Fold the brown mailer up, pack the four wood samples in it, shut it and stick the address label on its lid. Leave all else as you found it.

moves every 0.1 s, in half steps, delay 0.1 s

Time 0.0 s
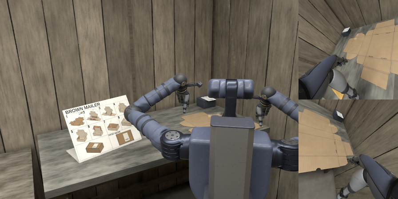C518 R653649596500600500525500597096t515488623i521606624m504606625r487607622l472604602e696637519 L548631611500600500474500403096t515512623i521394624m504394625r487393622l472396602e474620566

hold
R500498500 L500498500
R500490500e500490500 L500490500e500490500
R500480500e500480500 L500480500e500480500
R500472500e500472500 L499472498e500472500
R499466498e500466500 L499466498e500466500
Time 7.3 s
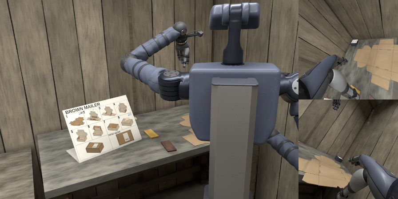C518 R623649565487567573499426567096t515488623i521606624m504606625r487607622l472604602e646639435 L548565611500600500474500403096t515512623i521394624m504394625r487393622l472396602e474554566

R504508461504502489500
R503506468503500492500
R503506472501500493500
R503504479502502495500
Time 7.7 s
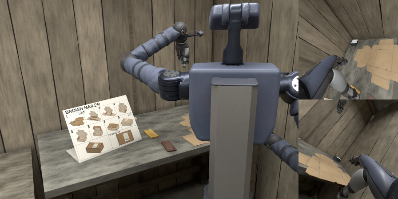C518 R624650557493566575495425565096t515488623i521606624m504606625r487607622l472604602e642635426 L548565611500600500474500403096t515512623i521394624m504394625r487393622l472396602e474554566

R501502484500500496500
R498502492
R499502498500500500500
hold
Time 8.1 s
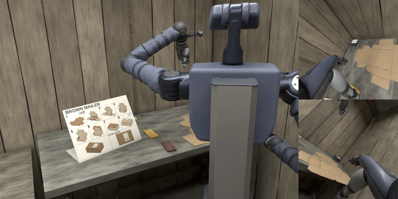C518 R624651554495566575493425565096t515488623i521606624m504606625r487607622l472604602e641634424 L548565611500600500474500403096t515512623i521394624m504394625r487393622l472396602e474554566

hold
hold
B502500495
B506500484
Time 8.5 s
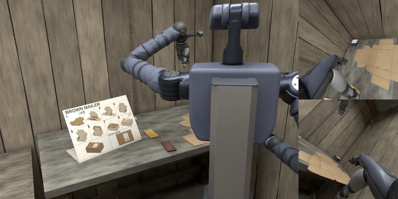C518 R624651554495565576494424565096t515488623i521606624m504606625r487607622l472604602e640634424 L549565611500600500474500403096t515512623i521394624m504394625r487393622l472396602e474554567

B511500471
R505502502 L506502504 B515499460
B519499450
L505500502 B522499442
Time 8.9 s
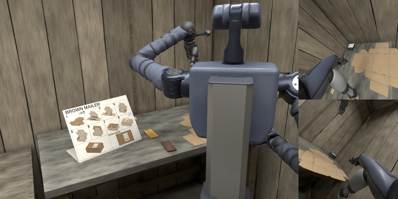C518 R636651553504565575501424565096t515488623i521606624m504606625r487607622l472604602e637634422 L568565619500600500463500407096t515512623i521394624m504394625r487393622l472396602e489554584

B525499435
L502500499 B527498429
R502500499 B528498425
L504500500 B528498425
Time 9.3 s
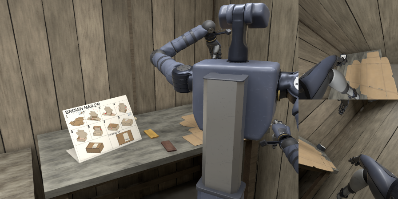C518 R657651548520565573515424564096t515488623i521606624m504606625r487607622l472604602e630634419 L605565627500600500444500417096t515512623i521394624m504394625r487393622l472396602e520554610

B528498427
B527498429
B525498434
B523498441
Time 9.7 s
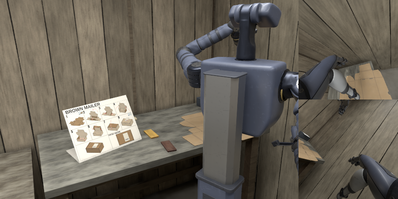C518 R677651538536566567529424559096t515488623i521606624m504606625r487607622l472604602e622634419 L644565626500600500427500432096t515512623i521394624m504394625r487393622l472396602e557554628

B520499449
B516499459
L495498498 B512499469
R496498500 L493498499 B507499481
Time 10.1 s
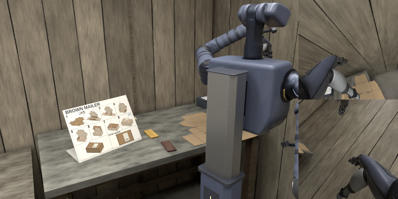C518 R688651530544566561537424554096t515488623i521606624m504606625r487607622l472604602e617634419 L668565622500600500418500442096t515512623i521394624m504394625r487393622l472396602e581554636

B503499493
R496498502 L494498501 B507500507
B519500522
L503504505 B532501537
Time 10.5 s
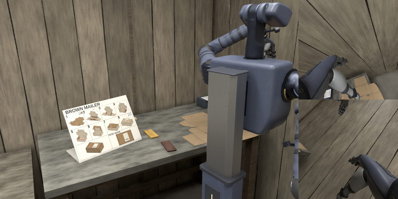C518 R690650533544565562535424554096t515488623i521606624m504606625r487607622l472604602e622634422 L667564625500600500419501441096t515512623i521394624m504394625r487393622l472396602e582554638

B543502551
R506504508 L508506512 B552503562
B558503567
R497500504 B560504570
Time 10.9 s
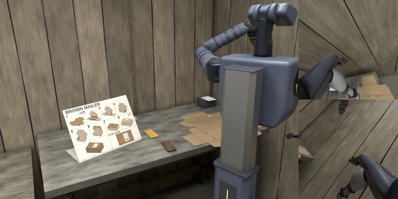C518 R701651565532565569526424560096t515488623i521606624m504606625r487607622l472604602e652634443 L662565651500600500431500428096t515512623i521394624m504394625r487393622l472396602e575554648

B559504570
B555503564
B549503555
R498498496 B539502546
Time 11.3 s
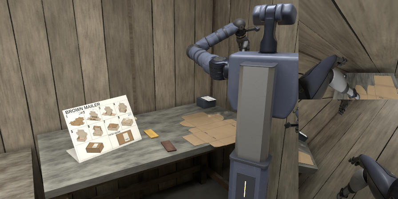C518 R705651602518566573513425564096t515488623i521606624m504606625r487607622l472604602e681634472 L650565679500600500446500416096t515512623i521394624m504394625r487393622l472396602e565554658

B527501531
L498496490 B514501515
R500496491 B503501507
R500498491 L500496491 B496501510
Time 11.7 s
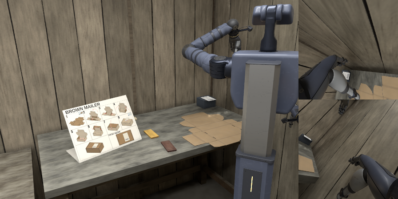C518 R704651613513566574509425565096t515488623i521606624m504606625r487607622l472604602e689634482 L644565686500600500452500412096t515512623i521394624m504394625r487393622l472396602e561554660

B492500521
R498500501 B490500534
B487500545
R496498502 L494500501 B485500555
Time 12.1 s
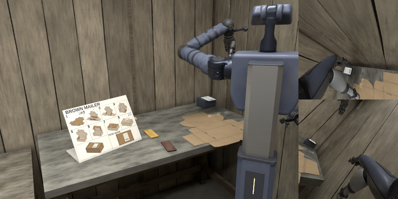C518 R695651615506566575503424565096t515488623i521606624m504606625r487607622l472604602e692634483 L629565683500600500461500408096t515512623i521394624m504394625r487393622l472396602e548554649

B482500563
B480499569
R499500498 B479499574
B479499576
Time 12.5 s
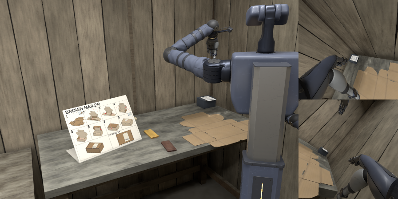C518 R675651619490565575489424565096t515488623i521606624m504606625r487607622l472604602e699634489 L596565671500600500480500402096t515512623i521394624m504394625r487393622l472396602e524554621

B478499577
B478499577
B479499575
B481499570
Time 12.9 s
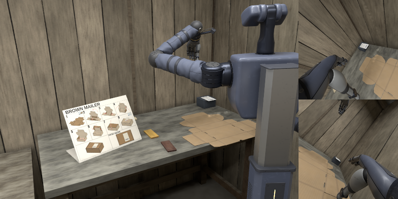C518 R652651618473565571475424560096t515488623i521606624m504606625r487607622l472604602e705634498 L563565651500600500503500400096t515512623i521394624m504394625r487393622l472396602e505554586

B482499563
B484499555
B487499546
B490500535
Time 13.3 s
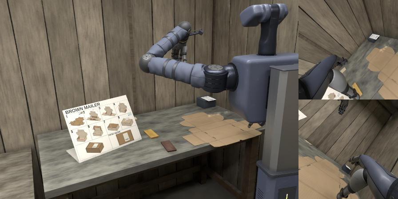C518 R635651614462565565465424555096t515488623i521606624m504606625r487607622l472604602e709634505 L542565631500600500520500402096t515512623i521394624m504394625r487393622l472396602e496554557

R503500501 L502500504 B493500523
B497500511
L504502505
hold
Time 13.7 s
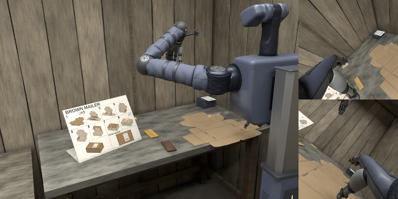C518 R631651612459565563462424554096t515488623i521606624m504606625r487607622l472604602e709634507 L538565625500600500525500403096t515512623i521394624m504394625r487393622l472396602e494554550

hold
hold
hold
hold
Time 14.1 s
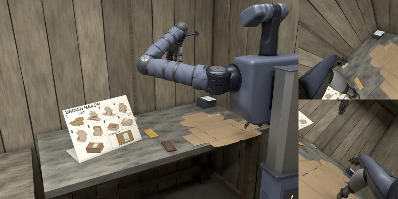C518 R632651612459565563463424554096t515488623i521606624m504606625r487607622l472604602e709634507 L538565626500600500525500403096t515512623i521394624m504394625r487393622l472396602e494554550

hold
R512506541487506495500t500505501i500496501m500495500r500495500l500497502 L513544499498498501500t500495501i500504501m500505500r500505500l500503502
R526510579475510490500 L522586496497494499500t500489501i500512501m500512500r500512500l500509505
R530510592470512488500t500505501i500493501m500495500r500495500l500497502 L525602497497494499500t500492501i500513501m500512500r500512500
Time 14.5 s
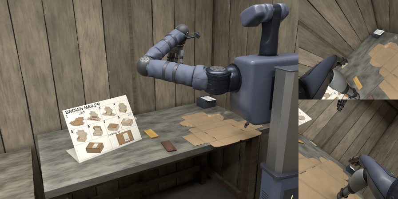C518 R634652621464573558462431562095t515492624i521602625m504602625r488602622l472602604e713637517 L541574625500600499527499404091t515506624i521401626m504400625r488399622l472399604e494558550

R530512592470512488500t500506500i500494500m500495500r500495500l500496502 L526600499497494499500t500494500i500504500m500505500r500505500l500503502
R529510590472512487500t500506500i500495500m500495500r500495500 L526598494496494497500t500499500i500499500r500504500l501503501
R530510588472512487500t500505500i500496500m500495500r500495500l500497501 L527598492496494497500t500491501i500503500m500502500e500534504
R530510588470514488500t500505500i500495500m500495500r500495500 L525598493497494499500t500497500i500502500m500503500r500502500e503532505
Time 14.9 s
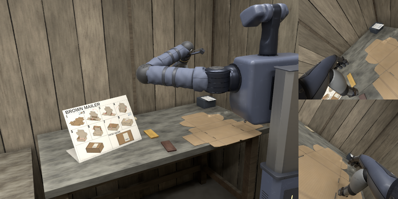C518 R641656641477587543463451579082t515499624i521595625m504596625r488596622l472598606e718638544 L547597624502600497531496405079t515500625i521406626m504406625r488407622l473408608e494566551

R530510592470514488500t500506500m500495500r500495500 L526600494497494499500t500492500i500503500m500502500e503536507
R530512592472512487500t500506500i500496500m500495500r500495500l501493503 L526600494497496499500t500484500i500508501m500505500
R530512592472512487500t500505500i500495500m500495500r500495500l501485503 L526598494497496499500t500502500i500500499m500501500l499497499
R529512590472512487500t500505500m500495500r500495500l500487503 L524598495497494499500i500498499
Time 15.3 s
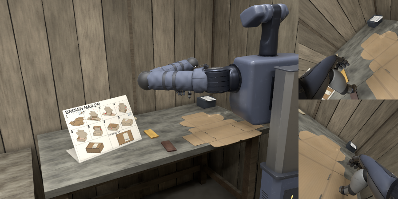C518 R649659661489597523468475591069t515506624i521589625m504590625r488590622l473589609e714636569 L553619623502600494535494406062t515488625i521413626m504410625r488408622l473409608e495575553

R527514587473512489500t500505500i500495500m500495500r500495500 L524598495497494499500t500510499m500498500
R520530575478510490500t500505500i500495500m500495500r500495500l500495500 L526598494497494499500e518544516
R510548564485506492500t500504500i500495500m500495500r500495500 L525598493497494499500e520544515
R500570547491504495500t500504500i500495500m500495500r500495500l500496500 L525598493497494499500e521548512
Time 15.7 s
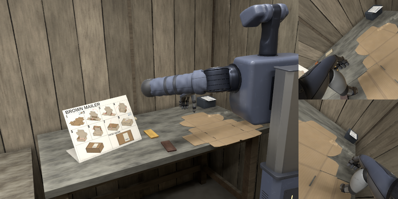C518 R653666677498600505473494596057t515511624i521583625m504584625r488583622l473579609e705631585 L558641622503600492539491408074t515498624i521409625m504408625r488408622l473407608e499586556

R492578530t500504500i500495500m500495500r500495500l500495500 L524598495497494499500e526550512
R493554514t500504500i500495500m500495500r500495500l500495500 L518598500499494498500e527548511
Rt500504500i500495500m500495500r500495500l500495500 L510598507499496498500e523544507
Rt500504500i500495500m500495500r500495500l500495500 L501596515
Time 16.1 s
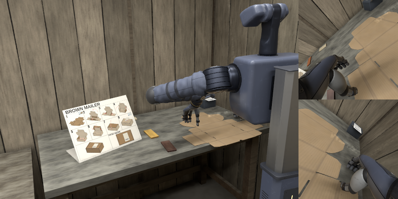C518 R652677682499600504474496596046t515516624i521576625m504577625r488577622l472573609e700632587 L562663622505599490543489410074t515498624i521409625m504408625r488408622l473407608e505596559

Rt500504500i500495500m500495500r500495500l500495500 L492588521
Rt500504500i500495500m500495500r500495500l500495500 L492554515
Rt500504500i500495500m500495500r500495500l500495500 L496516506
Rt500504500i500495500m500495500r500495500l500495500
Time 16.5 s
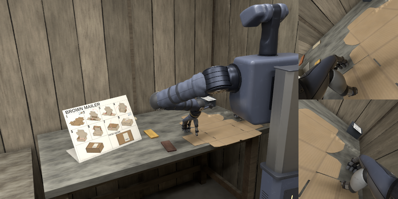C518 R652677681499600505474495596034t515521624i521570626m504571625r488571622l472567609e700632587 L561676625505599490543489410074t515498624i521409625m504408625r488408622l473407608e508602559

Rt500504500i500495500m500495500r500495500l500495500 L502498499
Rt500504500i500494500m500495500r500495500l500495500
Rt500505500i500494500m500495500r500495500l500495500
Rt500505500i500494500m500495500r500495500l500495500
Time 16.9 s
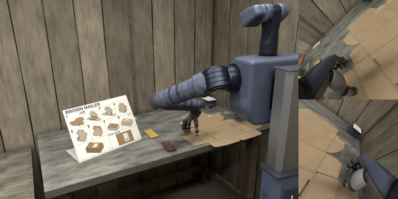C518 R652677681499600505474495596023t515526624i521563626m504564625r488564622l472560609e700632587 L561676625505599490543489410074t515498624i521409625m504408625r488408622l473407608e508602559

Rt500505500i500494500m500495500r500495500l500495500
Rt500505500i500494500m500495500r500495500l500494500
Rt500505500i500494500m500495500r500495500
Rt499505500i500494500m500495500r500495500
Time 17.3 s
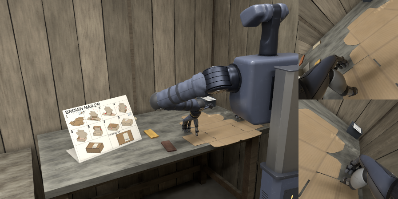C518 R652677681499600505474495596010t516532624i521555626m504558625r488558622l472554609e700632587 L561676625505599491543489410074t515498624i521409625m504408625r488408622l473407608e508602559

Rt499505500i500495500m500495500r500495500
Rt500505500m500495500r500495500
R500502500t500505500m500496500 L500502500
R500506500t500505500 L500506500
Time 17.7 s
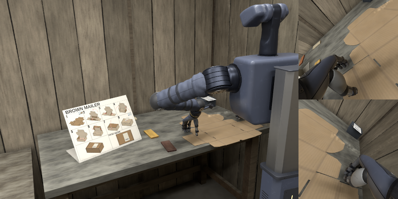C518 R652677681499600505474495596000t515538625i521551626m504552626r488552622l472553609e700632587 L561676625505599491543489410074t515498624i521409625m504408625r488408622l473407608e508602559

R500510500t500503500 L500510500
R499510498t501509497i500495498m500497499 L500510500
R499508498t502516494i499491497m500496498 L500510500
R500510500t502517493i499491496m500496498 L500510500
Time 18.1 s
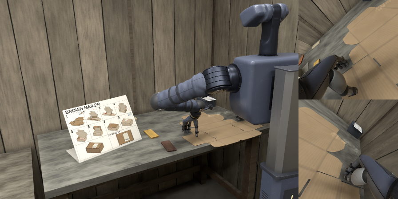C518 R652679681499600505474495596000t514541624i521549625m504549625r488551622l472553609e700632586 L561678625505599491542489410074t515498624i521409625m504408625r488408622l473407608e508603559

R500510500t502511496i499495498m500498499 L499510498
R500500500t501502499i500498499m500500499 L500500500
Rt501501499i500498499m500500499
Rm500499500
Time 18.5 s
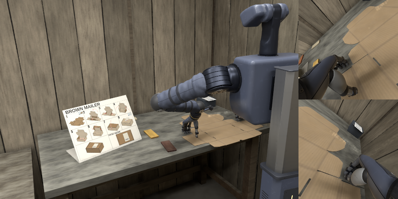C518 R652680681499600505474495596000t514541624i521551626m504550624r488551622l472553609e700632586 L561679625505599491542490410075t515498624i521409625m504408625r488408622l473407608e509603559

Ri500498499m500499500
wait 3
R500502500 L499502498
R498504501 L499504498
R498508501t501509497i500494498m500498499 L499508498
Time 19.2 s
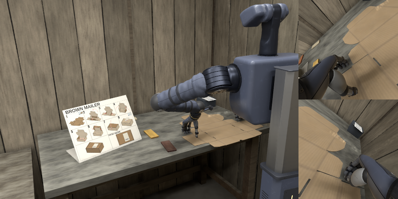C518 R652680681499600505474495596000t514541623i521551625m504549625r488551622l472553609e700632586 L561679625505599491542490410075t515498624i521409625m504408625r488408622l473407608e509603559

R500512500t503521491i499488495m501495497 L499510498
R500514500500498500500t504530485i498483492m501493496 L499512498
R498516501i498484492 L500516500
R500502500 L500502500
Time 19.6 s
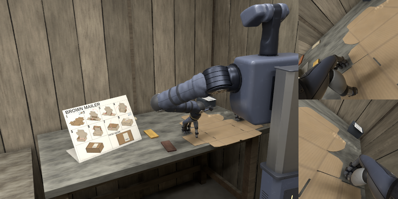C518 R652680681498600506473494596000t513545622i520549625m505549624r488551622l472553609e699632586 L561679625504600492542491410074t515498624i521409625m504408624r488408622l473407608e509604559

L500500500497500499500m499500501
R502504504500502500500i500482492m500492496 L499502503m499501501
hold
hold
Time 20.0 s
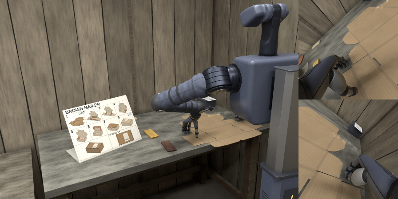C518 R652680682498600505474494596000t513547622i522550625m503550625r488551622l472553609e700633586 L561679625504600492542491410074t515498624i521409625m504409625r488408622l473407608e509604559

hold
R493504486499498498500t505521489i498486493m501493496 L511504495496500500500
R488504470t503513494i498491496m501496498 L520504486
R486504460t503504498i501495498m501498499 L512504470497498499500
